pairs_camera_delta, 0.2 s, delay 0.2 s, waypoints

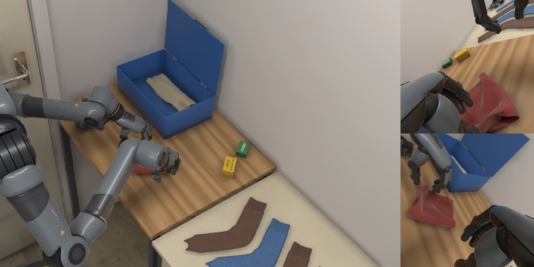R -123 129 1734, -6 71 70, 39 -63 67, 30, tips 17 24 124, 26 70 125, 6 71 124, -15 70 121. L -224 38 1887, -1 71 70, -100 0 -2, 33, tips 17 -22 124, 26 -72 125, 6 -70 124, -15 -69 121. Base. Camera 2242, 7 -71 -70

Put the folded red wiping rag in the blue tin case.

R: position x=+0 y=+0 z=+0 rotation rx=+0.0 ry=+0.1 rz=+0.2 thumb thumb_x=+0 thumb_y=+0 thumb_z=+0 index index_x=+0 index_y=+1 index_z=+0 middle middle_x=+0 middle_y=+0 middle_z=+0 ring ring_x=-1 ring_y=+1 ring_z=+0 | L: position x=-1 y=+9 z=+9 rotation rx=+0.0 ry=+0.0 rz=+0.0 grip=+9 thumb thumb_x=+0 thumb_y=+4 thumb_z=+0 index index_x=+0 index_y=-4 index_z=+0 middle middle_x=+0 middle_y=-5 middle_z=+0 ring ring_x=+0 ring_y=-6 ring_z=+0 | base forward=-1 left=+0 turn_left=+0.0
